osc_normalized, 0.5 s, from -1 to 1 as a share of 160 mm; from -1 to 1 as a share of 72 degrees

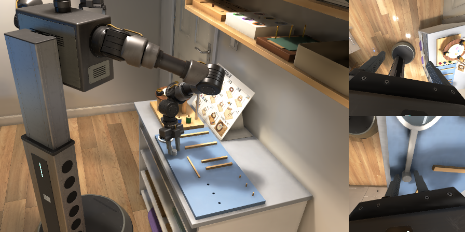R 236 -434 40, -8 -24 -97, 95 -32 0, 37. L 420 221 499, 0 0 -100, 42 -91 0, 110. Base. Camera -809 -1058 930, 74 45 -50, 54 -84 5

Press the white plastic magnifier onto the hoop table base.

[-0.002, 0.004, -0.036, -0.001, 0.002, 0.000, 1.00, 0.000, 0.000, 0.000, 0.000, 0.000, 0.000, -1.00, 0.000, 0.000, 0.000]
